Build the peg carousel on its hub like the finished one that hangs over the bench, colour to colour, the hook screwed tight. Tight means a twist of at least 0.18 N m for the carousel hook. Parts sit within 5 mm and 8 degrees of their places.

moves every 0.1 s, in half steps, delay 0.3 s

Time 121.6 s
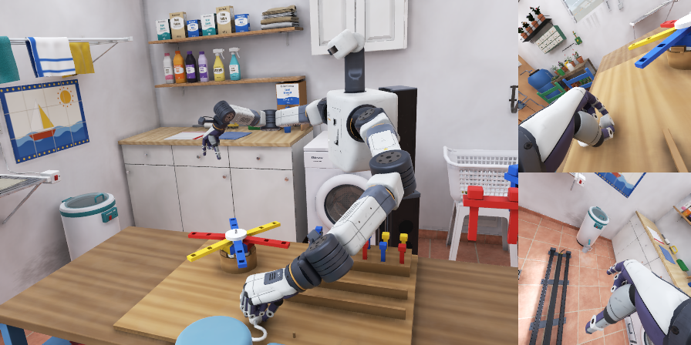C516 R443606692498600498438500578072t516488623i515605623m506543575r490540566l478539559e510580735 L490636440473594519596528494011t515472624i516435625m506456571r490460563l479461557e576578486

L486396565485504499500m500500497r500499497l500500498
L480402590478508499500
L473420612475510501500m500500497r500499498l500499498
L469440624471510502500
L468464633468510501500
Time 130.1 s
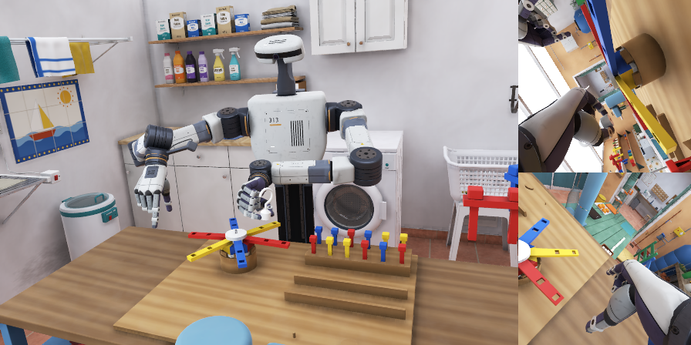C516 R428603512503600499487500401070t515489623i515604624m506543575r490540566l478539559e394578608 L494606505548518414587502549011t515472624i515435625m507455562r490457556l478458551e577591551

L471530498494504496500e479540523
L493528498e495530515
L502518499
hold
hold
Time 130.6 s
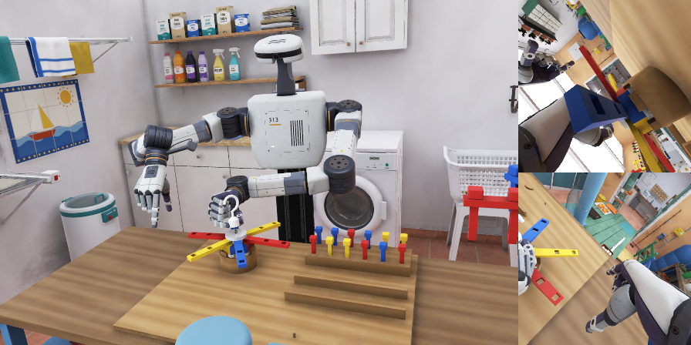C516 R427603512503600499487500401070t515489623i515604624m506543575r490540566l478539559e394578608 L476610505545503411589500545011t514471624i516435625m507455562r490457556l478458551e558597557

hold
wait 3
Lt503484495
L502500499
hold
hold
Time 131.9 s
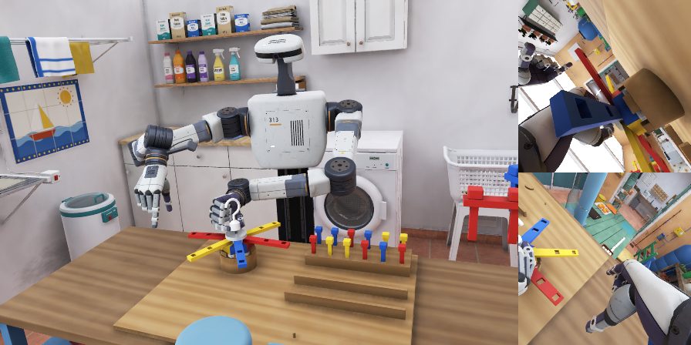C516 R428603512503600499487500401070t515489623i515604624m506543575r490540566l478539559e394578608 L477612505544504410590500544011t515471624i516435625m507455562r490457556l478458551e558599557

L501496504511500502500
hold
Lt503485495i501516495
hold
hold
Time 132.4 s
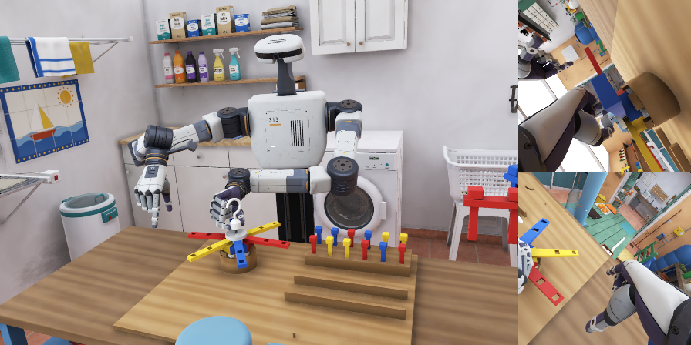C516 R428603512503600499487500401070t515489623i515604624m506543575r490540566l478539559e394578608 L477612506544518412590496544011t515471624i516435625m507455562r490457556l478458551e559599557

hold
L500504500501500497500
L500506500
L501506502
L501506502
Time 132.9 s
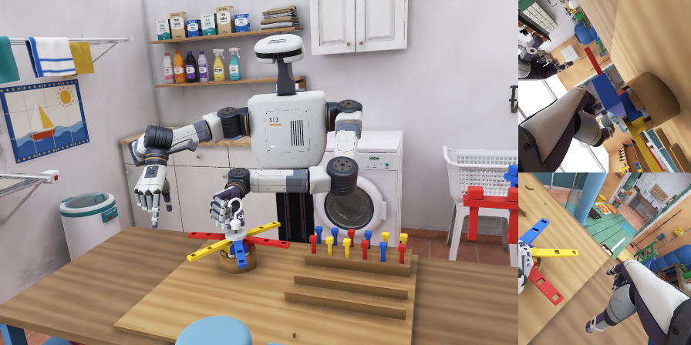C516 R428603512503600499487500401070t515489623i515604624m506543575r490540566l478539559e394578608 L477612506544517412590496544011t516471624i515435625m507455562r490457556l478458551e559599557

L500508500
L499510498
L500510500
hold
hold
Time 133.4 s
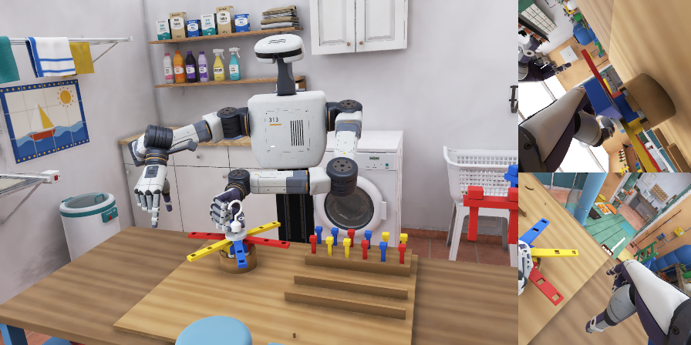C516 R428603512503600499487500401070t515489623i515604624m506543575r490540566l478539559e394578608 L477613506544517412590495544011t516471624i515435625m507455562r490457556l478458551e559600557

hold
L500502500501500497500
L500504500502504495500
L504506500502522495500
L509504501501544497500
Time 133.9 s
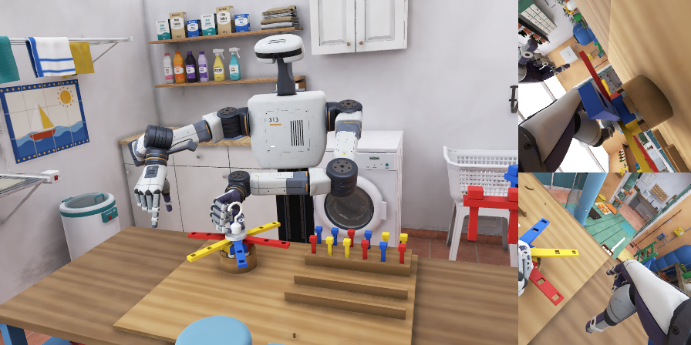C516 R428603512503600499487500401070t515489623i515604624m506543575r490540566l478539559e394578608 L477614506544517412590495544011t516471624i515435625m507455562r490457556l478458551e559600558

L513502501500560500500e612482474
L515502501500562500500t502488497i502512497e613472478
L513502500500548500500t501496499i501504499
L506500500502532499500t500502500i500499500
L502500499502516499500t500504500i500498499
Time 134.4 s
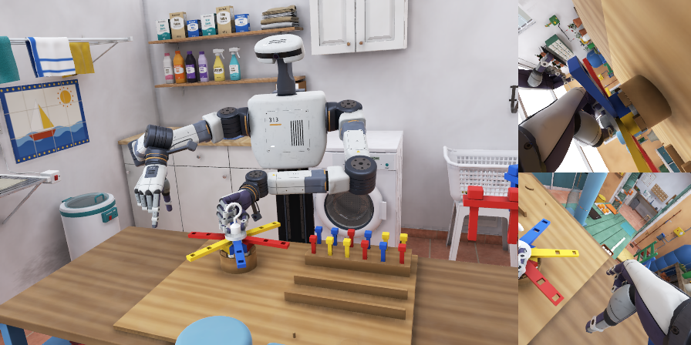C516 R428603512503600499487500401070t515489623i515604624m506543575r490540566l478539559e394578608 L478615507515517403599492513011t515471623i515435625m507455562r490457556l478458551e573599554

L500498500t500506500i500496499
Lt500508501i500494500m500501505r500502503l501502503
Lt500505501m500501506r500501503l500501503
Lm500500506r500502506l501502505
Lt500505500i500494500m500500506r500500504l500501503
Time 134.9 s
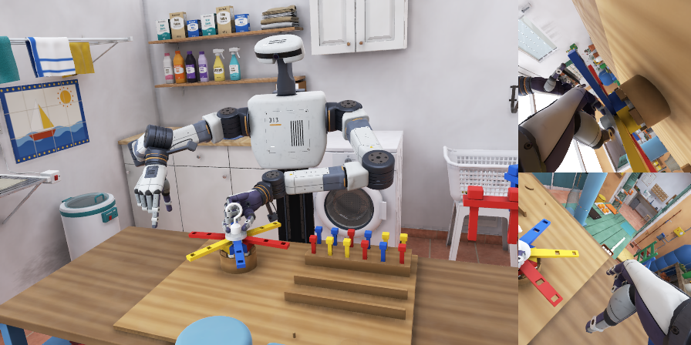C516 R428603512503600499487500401070t515489623i515604624m506543575r490540566l478539559e394578608 L478615507495518402599492493018t515476623i515430625m507455562r490457556l478458551e586595552

Li500495500m500500506r500500504
L499498498r500500502l500500502
Lr500500502
L500498500r500500502
L501498504l501500501
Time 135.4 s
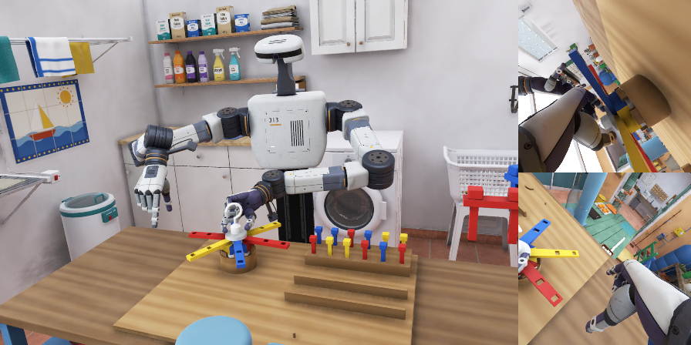C516 R428603512503600499487500401070t515489623i515604624m506543575r490540566l478539559e394578608 L478615507495518402599492494028t515483624i515423625m507456572r490459563l478460556e586594552

R502500499t500510501i500495501 L501496508r500501501l501500501
R514502497499496492500t500517501i500488501 L501496515r500501501
R530504495498494484500t500515501i500486501e500500500 L501496521l500500501
R560508489498488467500t500513500i500488500 L501496527
R585510482497484452500t500514500i500488500 L502492529t500499500i500501500
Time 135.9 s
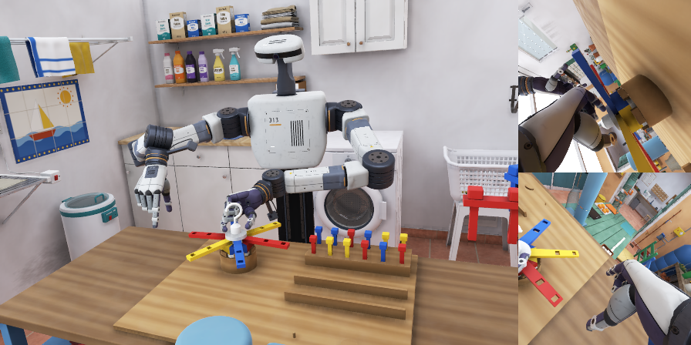C516 R428603512503600499487500401062t516495624i515601625m506543575r490540566l478539559e394578608 L478614507495518402599492494030t515484624i515422625m507456574r490459566l479460559e586594552

R606516476498480441500t500514500i500489500 L501480521
R616518474498478437500i500488500 L500464506503500501500
R612518474501480438500t500502500i500495500 L501448497516496503500
R600516476503482444500t500501500i500495500 L506438498533490503500
R575512483504486458500t500499500 L509440497558482508500e485436482
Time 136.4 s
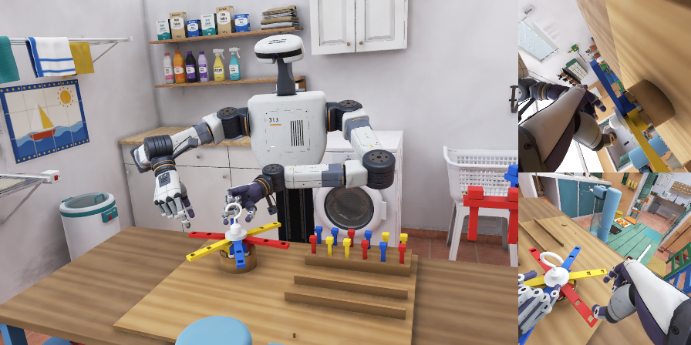C516 R450606508540592501501500400029t515517624i515580626m506543575r490540566l478539559e397583606 L479611513495518402599492493029t515484624i515423625m507456574r490460566l478461559e586594552

R547508489503492473500t500505499i500492499m500500498r500500499l501500499 L513450495580478515500
R521504494t500503499i500496499m500500499r499500500l501500500 L514456493594474523500
R508500499500500496500t500509499i501491499m500500498r500501499l500500499 L516460492598474528500
Rt499499501i499503501m500500501r500500501l500500501 L520462491598474534500
R500500500500500500500i499504501r500500501 L522466490590474537500
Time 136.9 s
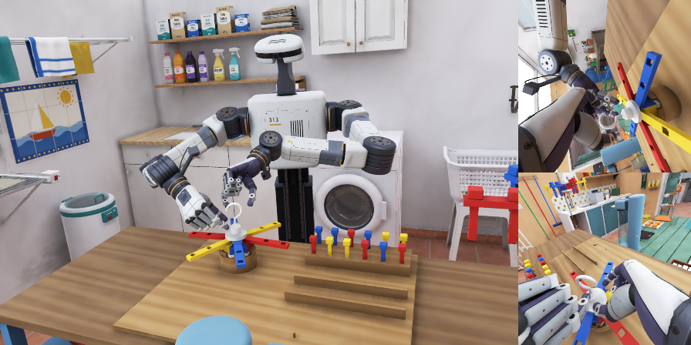C516 R471608503571570509513500401021t516521624i515571625m506543573r490540565l479539559e406595599 L481598513503560420600501505029t515483624i515423625m507456574r490460566l478461559e585582549

L520474491574478534500
Rt500498500 L514484493555484529500
L507498495532490516500
R498500501 L502510499513494506500
hold
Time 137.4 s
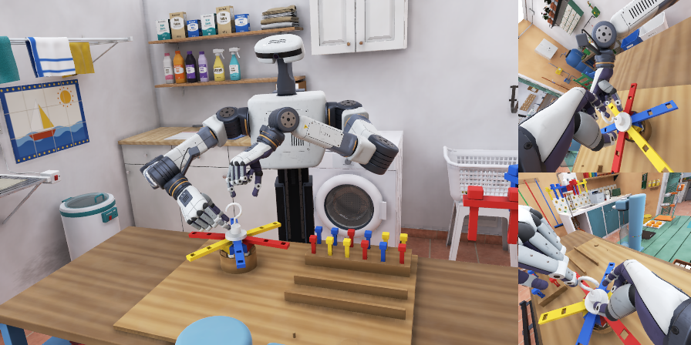C516 R471608503571569509513500401021t515522625i515572626m506543574r490540566l479539560e406596598 L485591513491598480594515532029t515483624i515423625m507456574r490460566l478461559e585582549

L500504500
hold
hold
R507508502
R514514503
R522522502
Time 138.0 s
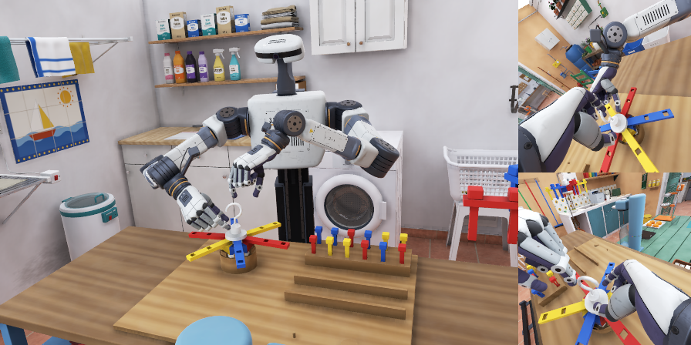C516 R471608503571570509513500401022t515521624i515573626m506543574r490540566l479539560e406596598 L486592513484599493591517539029t515483624i515423625m507456574r490460566l478461559e585584549

R524524502
R522524502
R513520501
R507520502
R503520501
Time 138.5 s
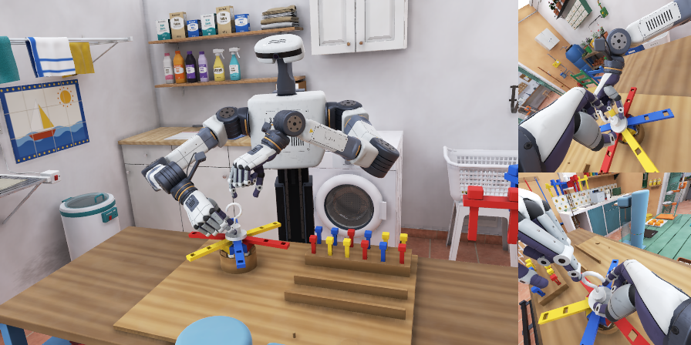C516 R475612504571570509513500401022t515521624i515573626m506543574r490540566l479539560e407598598 L486592513484599493591517539029t515483624i515423625m507456574r490460566l478461559e585584549

R500524500
R500528500t496499500
Rt494499500
Rt491499500i499500499
R503524501t490499500
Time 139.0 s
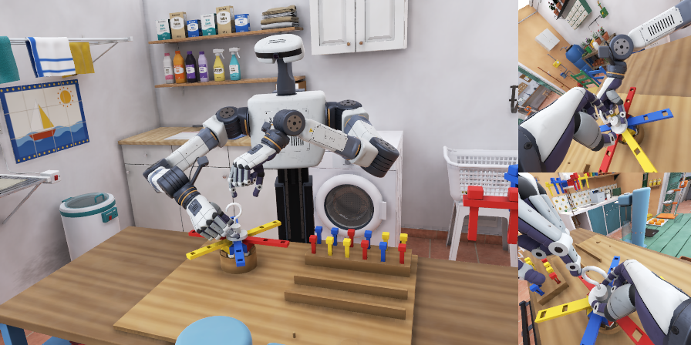C516 R476615504572569509513499401022t521521624i515573626m506543574r490540566l479539560e408600599 L486592513484599493591517539029t515483624i515423625m507456574r490460566l478461559e585584549

Rt488499500
Rt490499500
R502524499t493504500i500495500m500500499r500500499l500500499 L499506496
Rt495509499i501490499m500500497r500500497l500500497 L497514497
Rt495513498i501487498l501500497 L495524498
Rt495510498i501489498m500500497r500500497 L495534498
Rt494505499i500494499m500500497r500500497l501501498 L499534496
Rt494503499i500495499m500500497l500500498 L504528494
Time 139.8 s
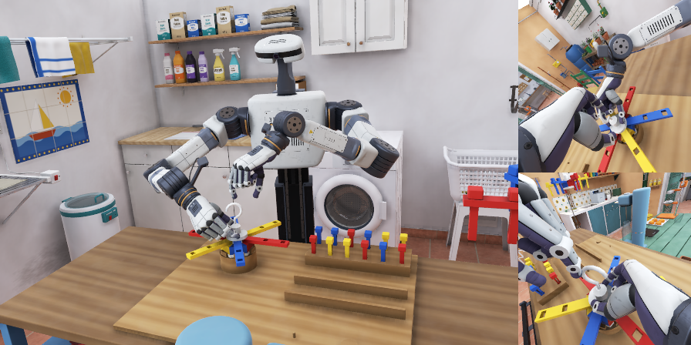C516 R476615504572569509513499401018t522524624i516571625m506543572r490540564l479540558e408600599 L486593513484599493591517539029t515483624i515423625m507456574r490460566l478461559e585585549

Rt493502500i499497500m500500497r500500497l500500498 L512520491
Rt493500500i499498500m500501498r500501498l500500498 L521510488
Rm500501500r500502500l500500499 L525504474
Rt493499500i499499500m500500502r500501501l500500501 L521502452
Rm500500503r500500502l500500502 L500502442
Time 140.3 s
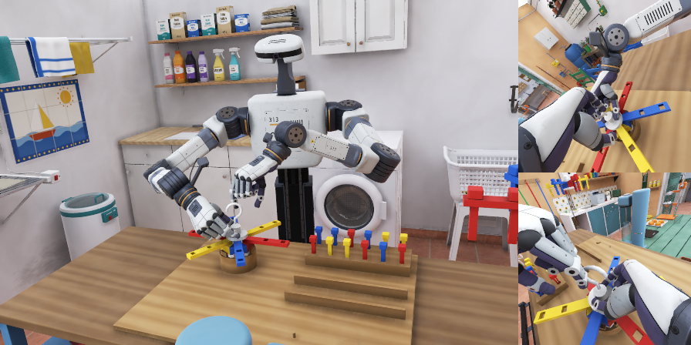C516 R477615504572569508513498401016t522526624i516570625m506543567r490540560l479540555e408600599 L487600513484599493591517539029t515483624i515423625m507456574r490460566l478461559e587589550

Rt493498500i499499500r500500502l500500502 L473504444500500500500
Rm500500502r500500502l500500502 L447504471
Rm500500502r500500502 L438506506i499496500
Ri499501500 L454504538i499495500
Rm500500502l501500501 L484502555i500494500e511508502
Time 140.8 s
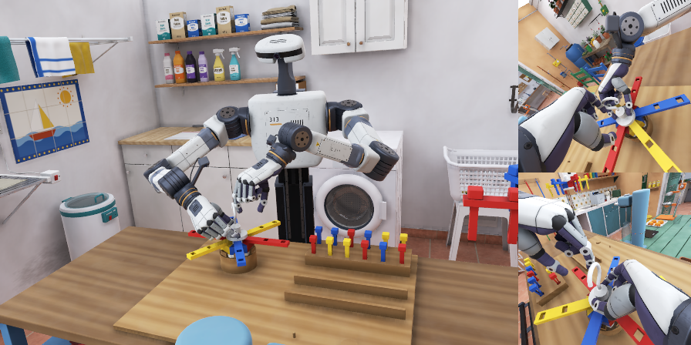C516 R477615504572569508513498401017t522525624i516570625m506544570r490541562l478540556e408600599 L487600503484598493591518538027t515483624i515426625m507456574r490460566l478461559e585587550

Rr500500501 L517502551e539508503
L545502530t500501500
L552502498i502503501
Rt493499501 L546502464i501505501
L520502444i501508500
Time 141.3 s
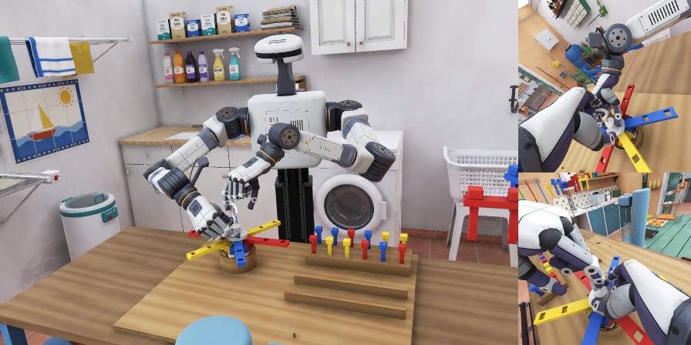C516 R477615504572569508513498401017t522525624i516570625m506543572r490541564l479540558e408600599 L483600513484598493591518538031t515483624i514417625m507456574r490460566l478461559e583588550

L489502436i500508500
L459506453i499503499
L439506486i499499500
L444506521i499497500
L467504548i499496500
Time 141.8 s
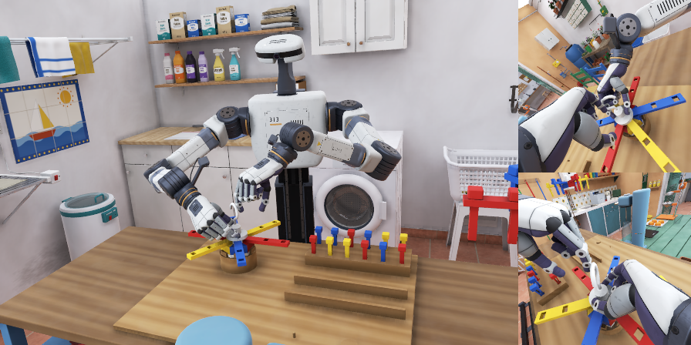C516 R477615504572569508513498401017t522526624i516571625m506544572r490541564l479540558e408600599 L488600504484598493591518538027t515484624i516427625m507456574r490460566l478461559e587587550

L501502555i500496500
L533502543i500497500
L552502513i501500500
L554502478
L533502452i501504500
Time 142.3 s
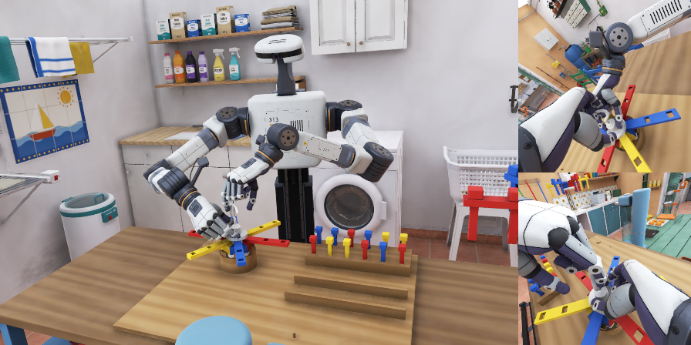C516 R477615504572569508513499401017t522525624i516570625m506544572r490541564l479540558e408600599 L482600512484598493591518538030t515484624i514421625m507456574r490460566l478461559e581588550

L502504437i500506500
L471504445i500504500
L446506469i499500500
L440506505
L452504539i500496500e478498499
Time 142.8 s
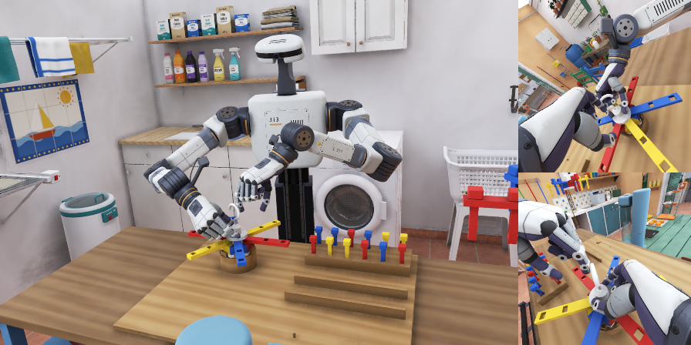C516 R477615504572569508513498401017t522526624i516571625m506544572r490541564l479540558e408600599 L489600505484598493591518538028t515484624i516426625m507456574r490460566l478461559e588588550

L483502553e509504501
L519502551i500496501
L545502528
L554502497i501502500
L544504464i501505500
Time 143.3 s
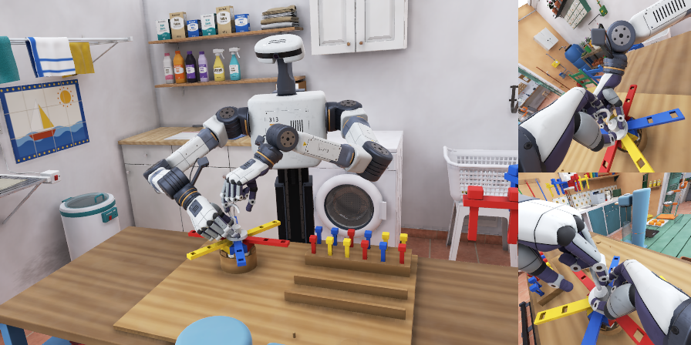C516 R477615504572569509513499401017t522525624i516570625m506544572r490541564l479540558e408600599 L481601510484598493591518538030t515484624i514421625m507456574r490460566l478461559e581587550

L519504442i501506499
L487502441i500507499
L455504453
L439506486i499498500
L444506523i499496501
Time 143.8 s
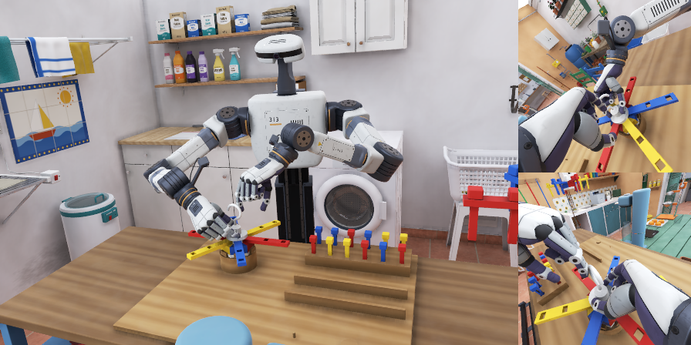C516 R477615504572569508513498401017t522526624i516571625m506544572r490541564l479540558e408600599 L490601506484598493591518538029t515484624i516425625m507456574r490460566l478461559e589588551

L469504548i499495501
L503502554
L526502542i500497500
L534502522i501500500
L525502506i501502500
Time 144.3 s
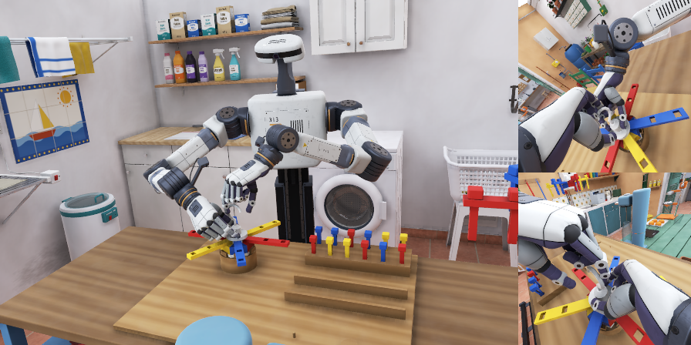C516 R477615504572569508513499401017t522525624i516570625m506544572r490541564l479540558e408600599 L480601509484598493591517538029t515484624i514423626m507456574r490460566l478461559e580587550

L512502498i501505500
Li501506499
Li501506499
Li501506499
R500520500l500499501 Li500504500
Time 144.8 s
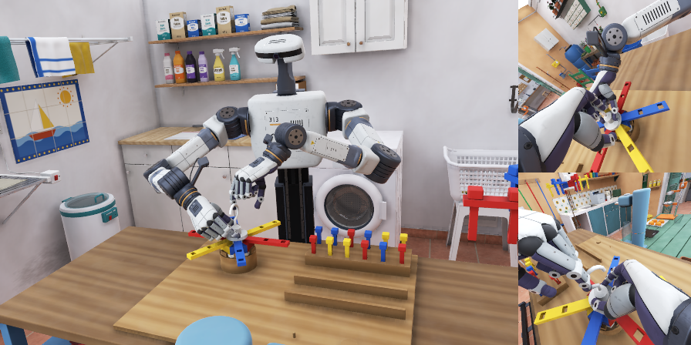C516 R477615504572569508513499401017t522525624i516570625m506544572r490541564l479540558e408600599 L486601514484598493591518538031t515484624i515419626m507456574r490460566l478461559e587590551

R500506500t493497500i499501501m500500501r500499501e496492500 L494498496
R498492501t493494500i499504501 L487492494e492484495
R498490501t494493500i499505500m500500502r500500502l500500501 L485480495
Rt496499500i500499500 L488470496i499499500
L494466500i499498500
Rt500506500i500495500 L498466501i500497500
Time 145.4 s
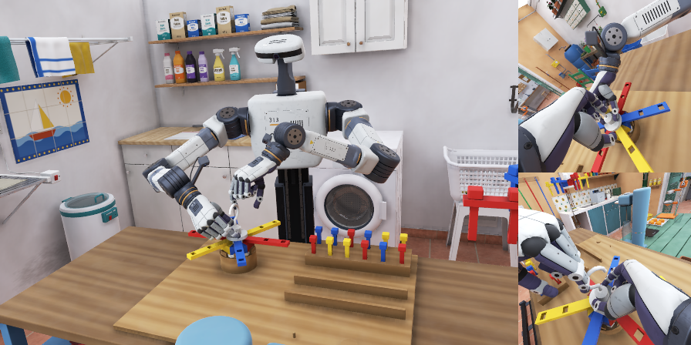C516 R477615504571569509513500401019t519524624i515572626m506543573r491540565l479539559e408599598 L485600513484598493591517538028t515484624i516426625m507456574r490460566l478461559e586588550

Rt500505500i500495500 L508476497
Rt500505500i500495500 L519486493
Rt500504500i500495500 L543504484
Rt500499500i500494500 L568520475
Ri500494500 L592534466
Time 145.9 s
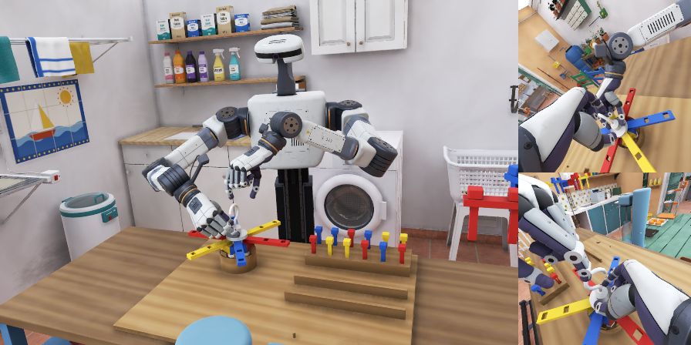C516 R477614504571570509513500401018t515524624i515571625m506543574r491541566l479539560e407598598 L483593513484598493591517538029t515484624i515423625m507456574r490460566l478461559e584583549

R502502499t500509498i501491498m500500499r500500499 L603540462
R502504499t503528491i504477491m500500497r500500497l500501498 L601540463
R500506500t505542481i507465481l501500497 L588534468
R500506500t505544478i507462478m500500497r499500497l501500497 L564524477
Ri508461478m500500497r499500497l501500498 L539514485
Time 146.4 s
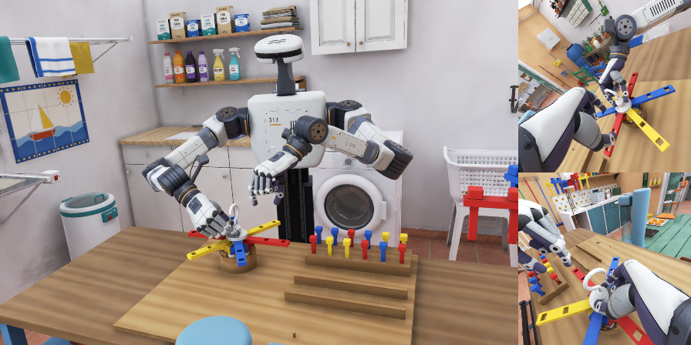C516 R477614504571570509513500401014t515525624i515564626m506543574r491541566l479539560e407598598 L502598506484598493591518538030t515484624i515423625m507456574r490460566l478461559e598588552

Rt505543479m500500497r500500497l500500498 L519508493
Rm500500497r500500497l500500498
Rm500500497l500500498
Rm500500497r500501497l500501498
hold
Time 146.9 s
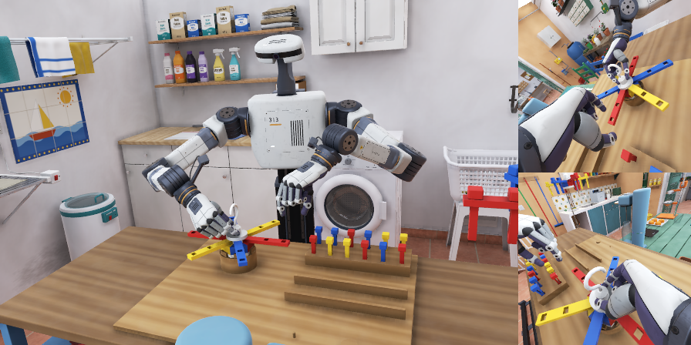C516 R477614504571569509513500401010t516529624i515563625m506544569r490540561l479539556e407598598 L517603501484598493591518538030t515484624i515423625m507456574r490460566l478461559e608591556

Rm500500497r500501498l500501498
hold
Rm500501498r500501498 L499502496
Rl500501499
hold
hold
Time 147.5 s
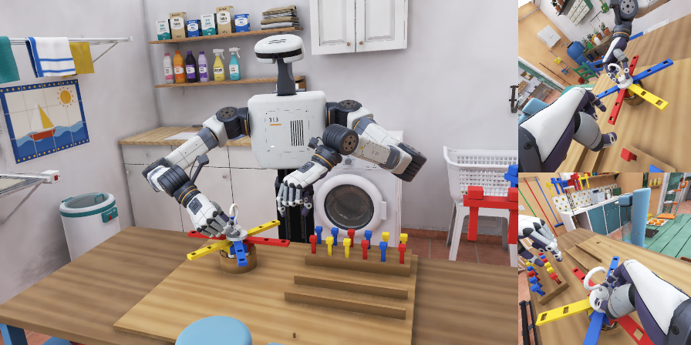C516 R477614504571569509513500401010t515529624i515563625m506544564r490541557l478541552e408598598 L517603501484598493591517538030t515484624i515423625m507456574r490460566l478461559e608591556

R501506502500512500500
R500506504501528502500
R498506507503548501500
R501508508503560501500
R502508510500568500500
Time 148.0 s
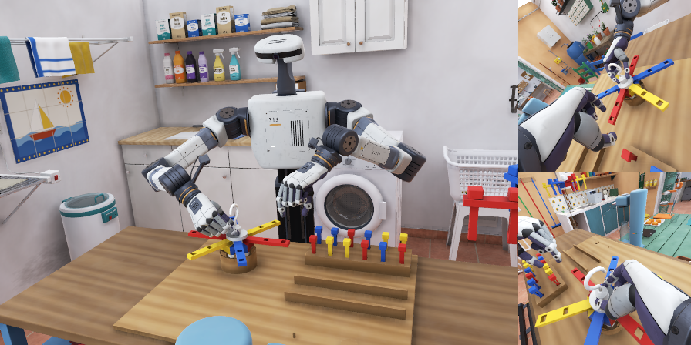C516 R477614504572569507510499401010t515528624i515563625m506545563r490542556l478542551e407598599 L517603500484598493591517538030t515484624i515423625m507456574r490460566l478461559e608591556

R503508509500568500500
R505506507500570500500
R505506507500570500500t506540480i509459477r499501500
R505506507500572500500
R506506504500568500500
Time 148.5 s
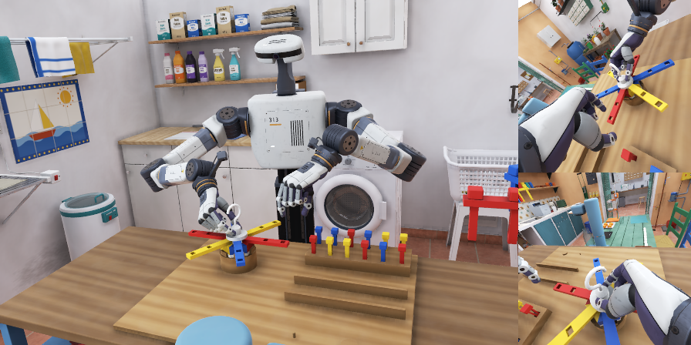C516 R477614505564570468456500410009t515530624i515564625m506545563r490542556l478542551e404600605 L517603501484598493591517538030t515484624i515423625m507456574r490460566l478461559e608591556

R506506504500558500500
R503506503500546500500
R503506501501540502500e547512466
R503506501503540501500
R503506501503540501500i508457475
